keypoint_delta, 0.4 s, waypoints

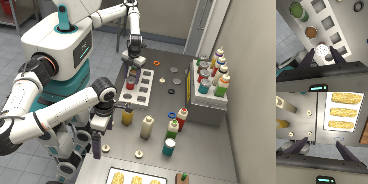R -53 723 528, 0 100 0, -22 0 -98, 128. L 51 838 1065, 0 100 0, 85 0 -52, 69. Base. Camera 1780, 7 66 75, 99 -11 0

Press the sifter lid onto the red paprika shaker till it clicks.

R500500500 L500495500496499503504499498
